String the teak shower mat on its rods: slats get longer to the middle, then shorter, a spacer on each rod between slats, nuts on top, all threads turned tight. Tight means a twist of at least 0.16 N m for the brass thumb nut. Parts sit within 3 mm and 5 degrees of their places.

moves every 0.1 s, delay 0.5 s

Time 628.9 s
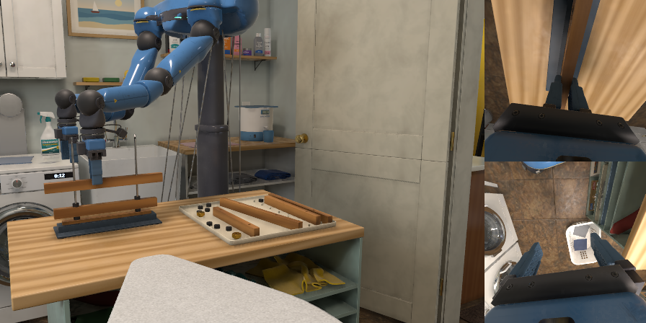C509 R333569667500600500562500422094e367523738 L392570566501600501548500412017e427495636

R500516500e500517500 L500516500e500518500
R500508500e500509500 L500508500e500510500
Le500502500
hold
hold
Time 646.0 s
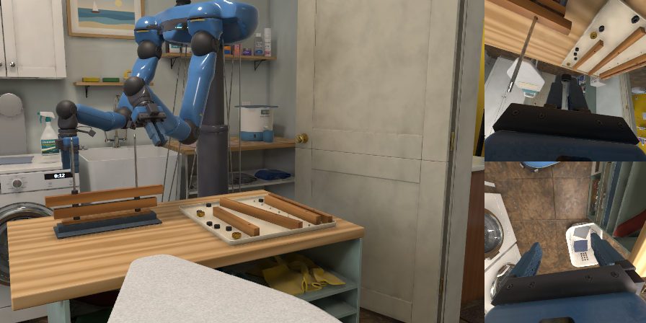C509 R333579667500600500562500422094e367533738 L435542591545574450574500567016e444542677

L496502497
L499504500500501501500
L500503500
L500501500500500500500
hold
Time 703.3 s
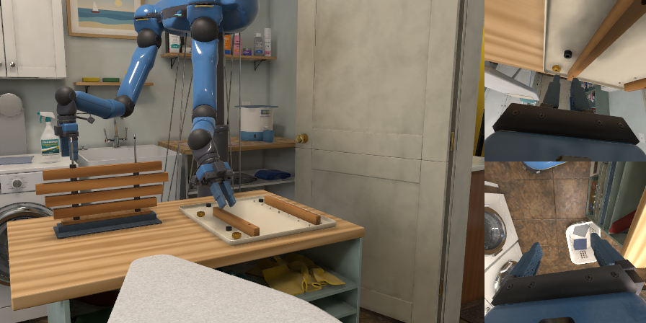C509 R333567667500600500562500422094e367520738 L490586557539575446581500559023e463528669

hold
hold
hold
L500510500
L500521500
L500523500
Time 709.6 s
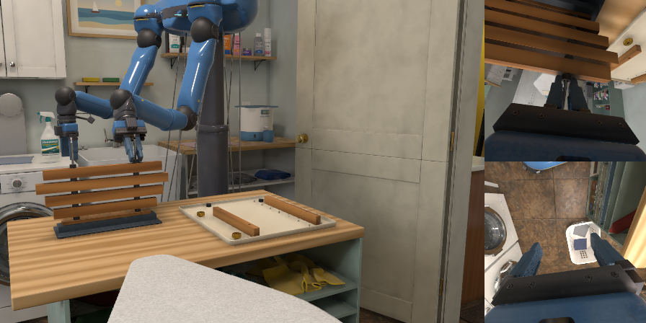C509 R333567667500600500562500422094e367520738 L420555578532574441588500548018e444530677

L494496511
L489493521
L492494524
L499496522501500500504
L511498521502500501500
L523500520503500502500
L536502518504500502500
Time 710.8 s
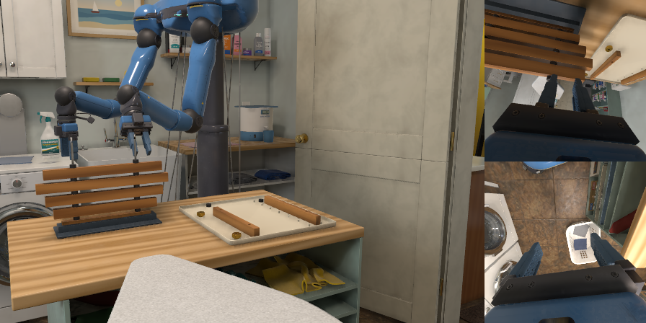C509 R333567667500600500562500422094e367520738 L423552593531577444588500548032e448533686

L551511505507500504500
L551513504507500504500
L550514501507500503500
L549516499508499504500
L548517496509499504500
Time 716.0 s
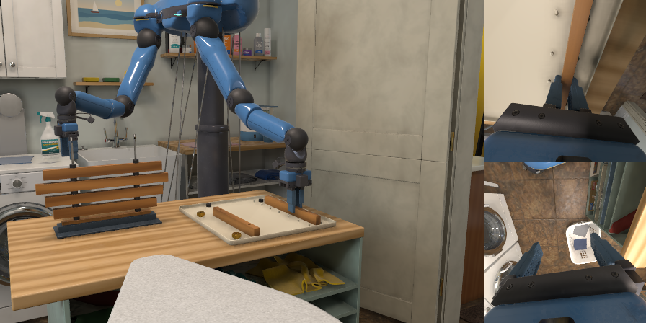C509 R333567667500600500562500422094e367520738 L542600597500600500588500548017e498513657

L465470489500510501500
L458473486501512501500
L454476485501513500500
L452478484500514500500
L451480484500514501500
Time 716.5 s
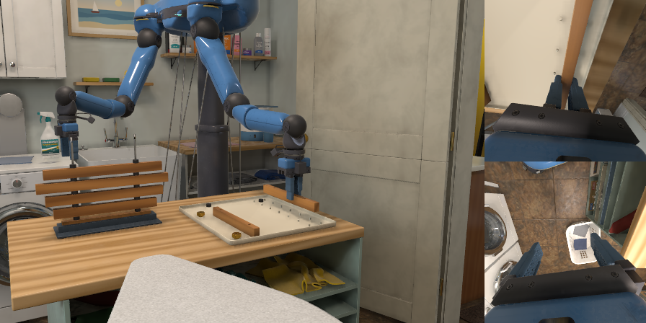C509 R334567667500600500562500422094e367520738 L540588596500600499589500546017e493518661

L451480484500515501500
L452480483500516500500
L452481482500516500500
L452481481500516501500
L452481481500517501500
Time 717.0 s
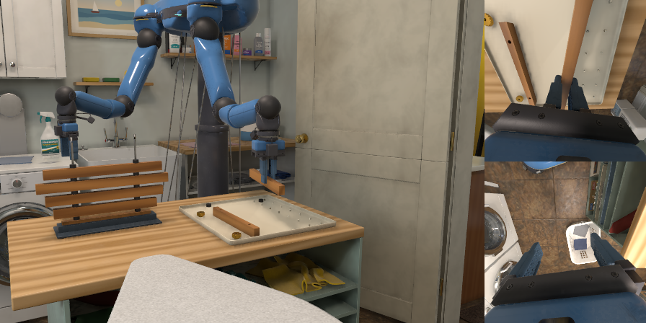C509 R333567667500600500562500422094e367520738 L517574588501600500597499524017e483521661

L453480480500518500500
L453481480500518500500
L453481480500518500500
L453482480500518500500
L453482480500518500500
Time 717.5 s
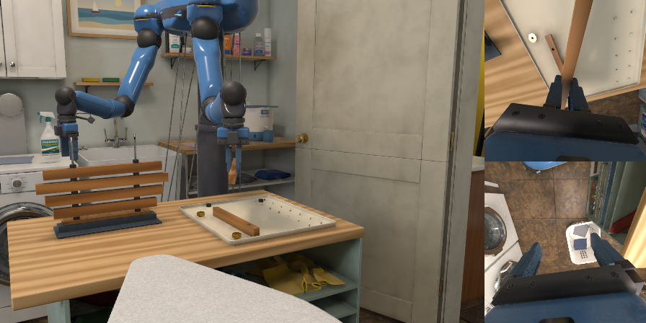C509 R333567667500600500562500422094e367520738 L490563579500600500600500495017e473520655

L453481481500518501500
L452481481500519501500
L452481483500518500500
L451480485500517500500
L451480488499517500500
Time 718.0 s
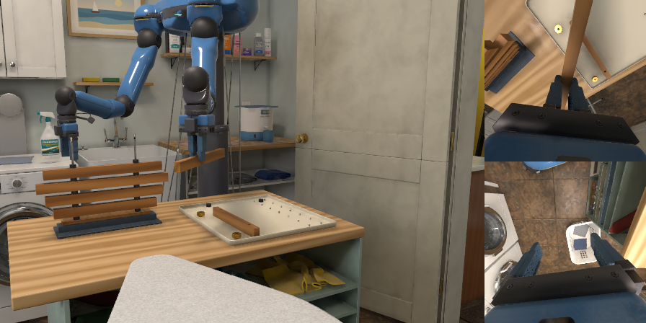C509 R333567667500600500562500422094e367520738 L464553567501600500592499461017e463513645

L450480492499516500500
L449481498500514501500
L450481503500512501500
L452482511500509500500
L455483518500506500500
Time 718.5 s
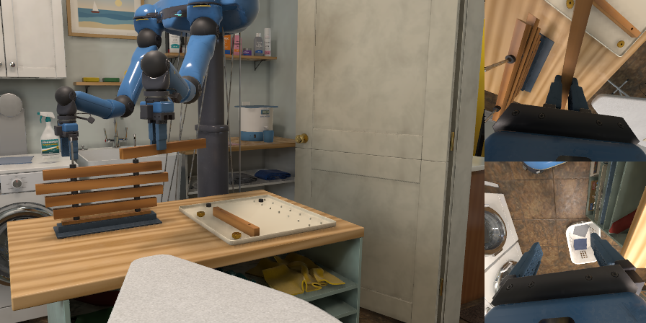C509 R333567667500600500562500422094e367520738 L437543557500600500573500432017e450501634

L458485521500505500500
L463489521500504500500
L474495516
L485500509500501500500
L494503504
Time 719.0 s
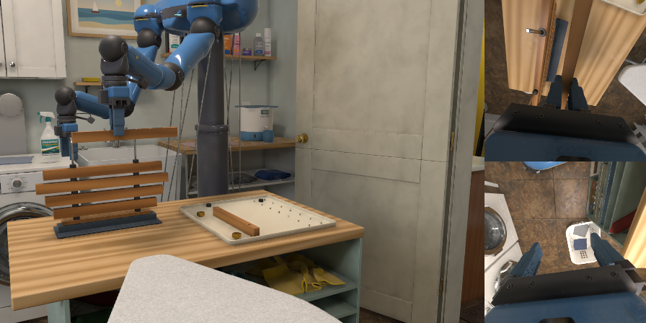C509 R333567667500600500562500422094e367520738 L410533557500600500554500416017e436491631

L499504500
L501503500
hold
hold
hold
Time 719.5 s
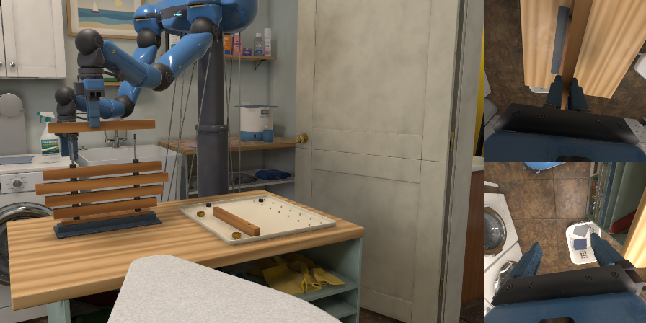C509 R333567667500600500562500422094e367520738 L392529566500600499549499413017e427491635

hold
L500503500
L500506500
L501508500
L501507501
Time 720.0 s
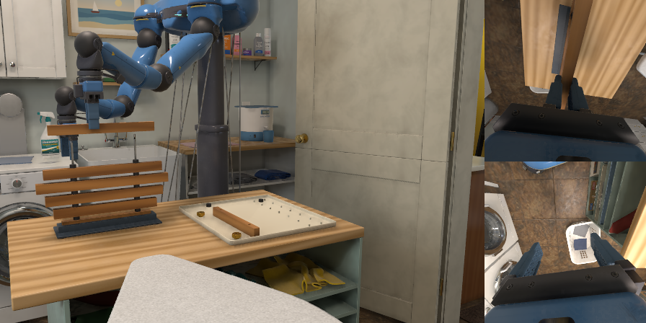C509 R333567667500600500562500422094e367520738 L392530566500600500549499413017e427492635

hold
hold
L500499500
hold
L500501500
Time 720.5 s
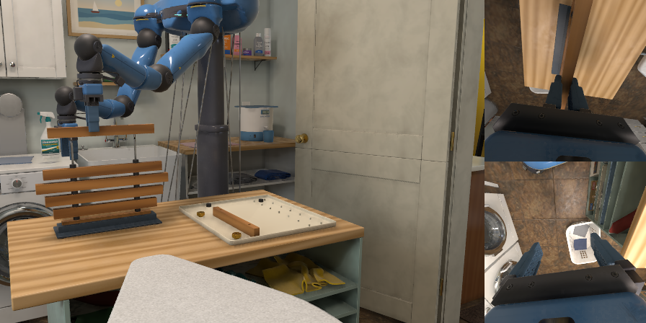C509 R333567667500600500562500422094e367520738 L392533566500600500549499413017e427493636

L500510500
L500520501
L500529501
L500532500
L500529500
L500521500500500501515
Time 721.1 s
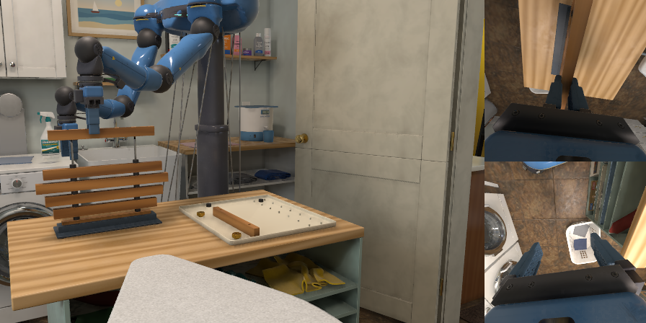C509 R333567667500600500562500422094e367520738 L392534566500600499549499413017e427493636

L500511501
hold
hold
hold
hold
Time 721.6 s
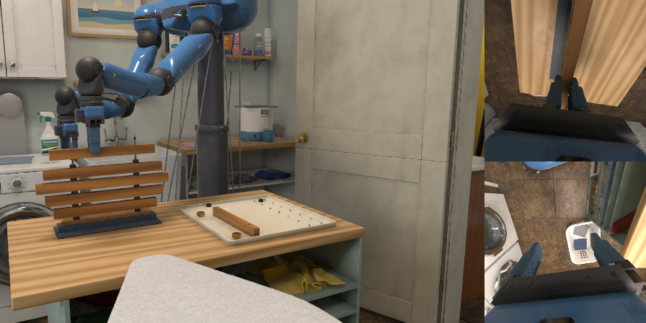C509 R333567667500600500562500422094e367520738 L392549566500600500549500413017e428496637

L501489500
L502480500
L505480500500497500500
L508485500499492501496
L513489499498488502500
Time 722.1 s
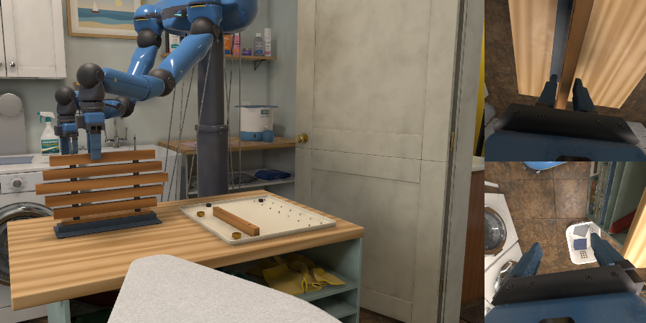C509 R333567667500600500562500422094e367520738 L392552566500600500549500413032e428496638

L517492499498485503500
L520494498498483504500
L521496498498482503500
L521497498497482503500
L521498498497482503500
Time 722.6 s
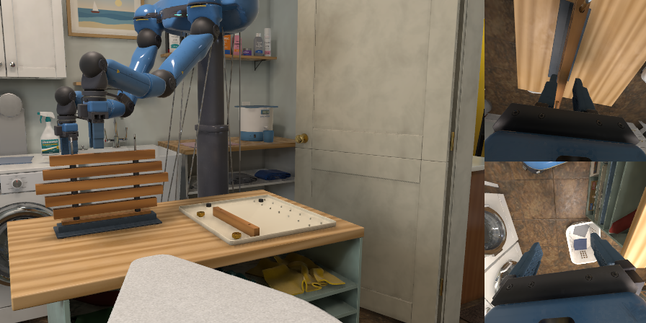C509 R333567667500600500562500422094e367520738 L395543566498600498556499417032e429497638

L521499499497482502500
L522500499496481502500
L523501500496481502500
L524502502496482501500
L524504504496482501500
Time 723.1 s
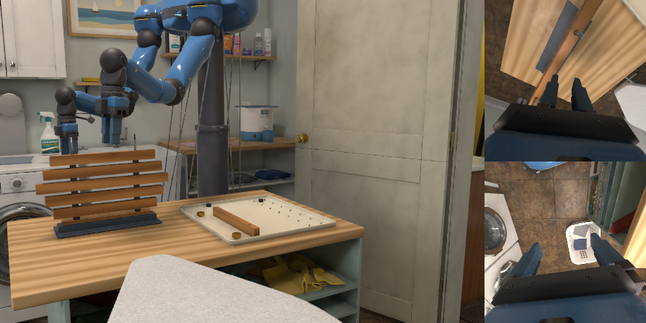C509 R333567667500600500562500422094e367520738 L406541565494599492580500440028e436504641

L525505506496482501500
L527506508496482501500
L528508510495482500500
L529509512495482500500
L530510515496482500500
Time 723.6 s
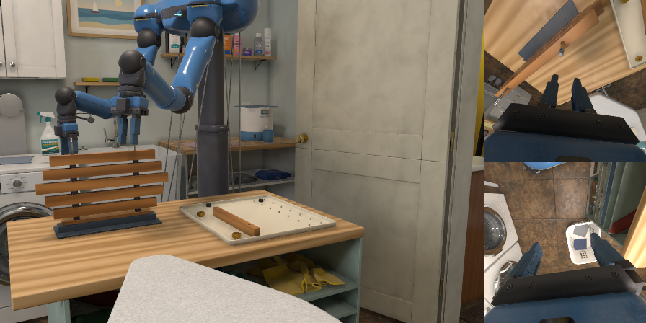C509 R333567667500600500562500422094e367520738 L418541565495598482596500471028e443511646

L532512517496482499500
L533514519496481499500
L534516522495481499500
L536517524495482498500
L536518526496482498500
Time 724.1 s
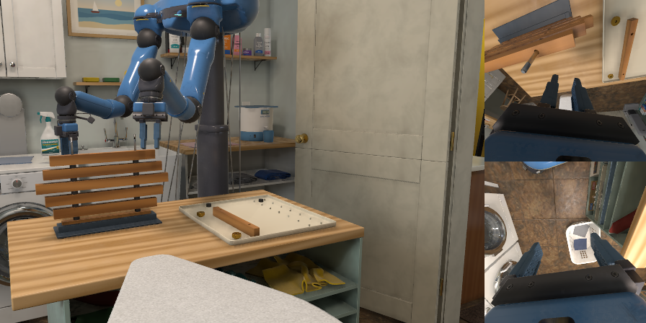C509 R333567667500600500562500422094e367520738 L433546570501596473600500506028e450521656

L536519528496482498500
L536519528496482497500
L536518528497482497500
L535517527497482497500
L534517527496482496500
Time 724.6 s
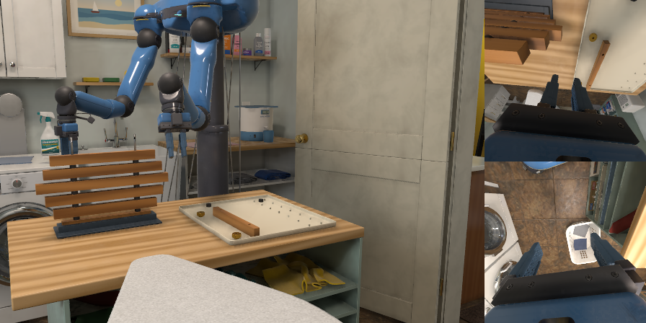C509 R333567667500600500562500422094e367520738 L452554582514593467592501540028e456530672

L533516528497481496500
L532515527497481496500
L531515526497482496500
L530515527498482495500
L530514527498482495500
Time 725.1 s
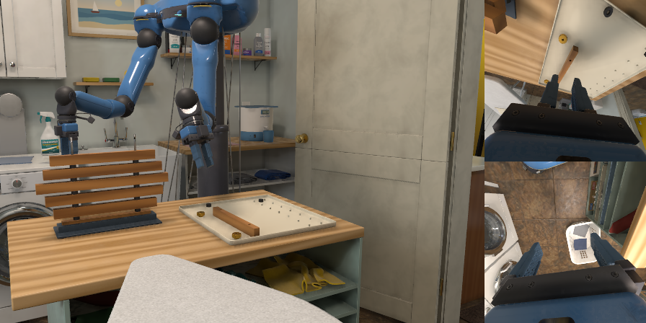C509 R333567667500600500562500422094e367520738 L472564597530590468572500569028e460535691

L529512526498482495500
L528512526499481495500
L527512525499481495500
L527512525499482495500
L527512526499482495500
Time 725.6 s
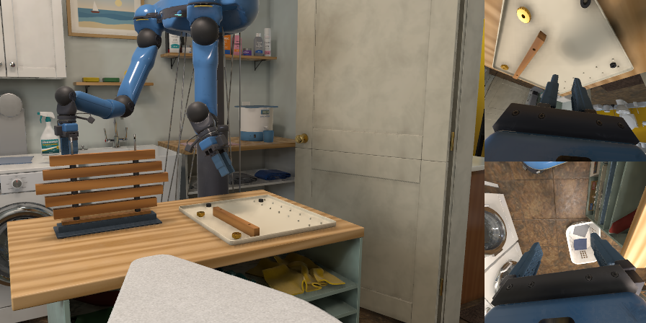C509 R333567667500600500562500422094e367520738 L489573612546586477544500590028e462536704

L526512526500482495500
L525513526500482495500
L523513524500483495500
L521513521501485496500
L515513515501490497500
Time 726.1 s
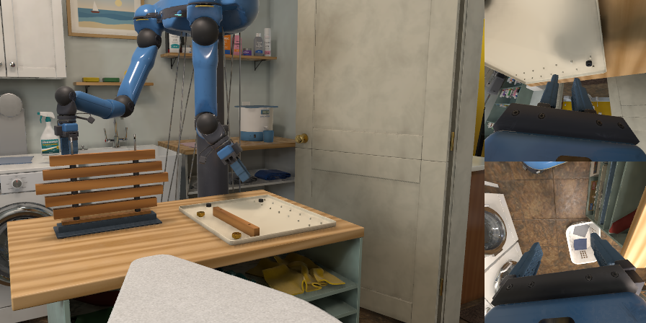C509 R333567667500600500562500422094e367520738 L505580627559580494510500599028e461536709

L508512508501494498500
L503508503
L500505501
hold
L500501500
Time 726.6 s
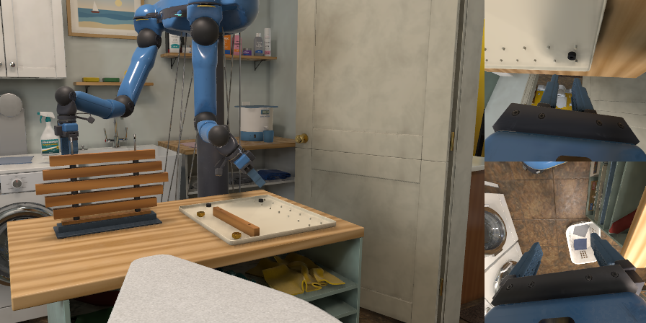C509 R333567667500600500562500422094e367520738 L517587640564575514479500598028e461536709

hold
hold
L500510500
L500520500
L500522501
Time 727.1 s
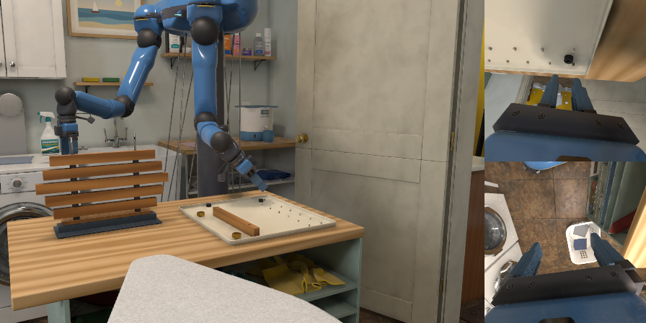C509 R333567667500600500562500422094e367520738 L519591641565574516476500597028e461536708

L500519500
L500511500
hold
L500500501
L500500501500500500472
hold
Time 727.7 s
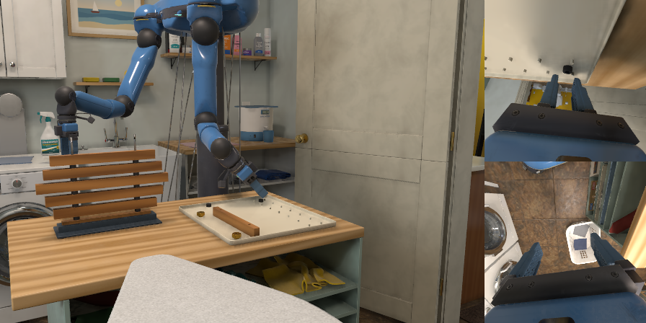C509 R333567667500600500562500422094e367520738 L519598641565574516476500597028e461536707

hold
hold
hold
hold
hold
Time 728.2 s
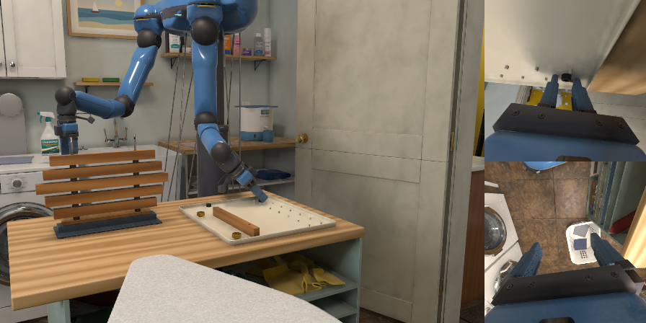C509 R333567667500600500562500422094e367520738 L519601641565574516476500597028e461536706

hold
L500486500
L499472499
L495466496500501500500
L490465492500502500500
L481465485500504500500
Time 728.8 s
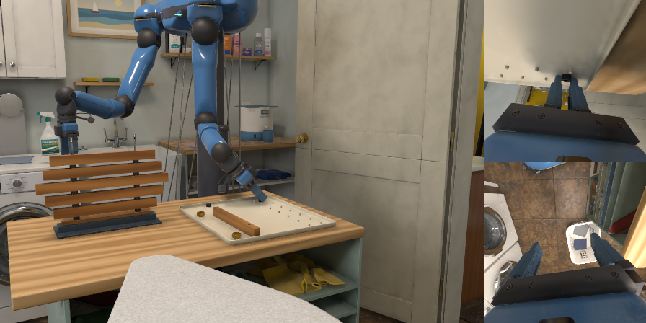C509 R333567667500600500562500422094e367520738 L519601641565574516476500597017e461536706

L472465478500506500500
L466468472500508500500
L464472470500508500500
L462474468500509500500
L461476468500509500500
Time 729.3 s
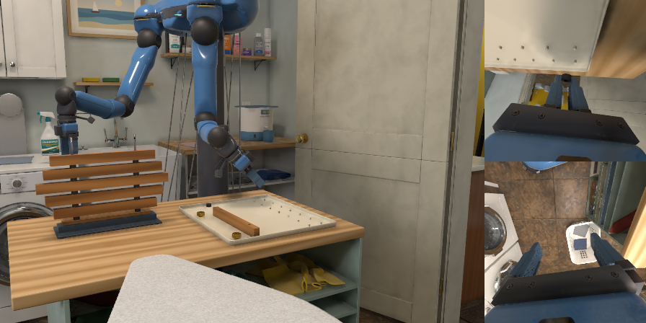C509 R333567667500600500562500422094e367520738 L515585638565575514478500598017e461536708

L462476467500510500500
L462476466500512500500
L463476465500513500500
L464476464500513500500
L465475463500515500500
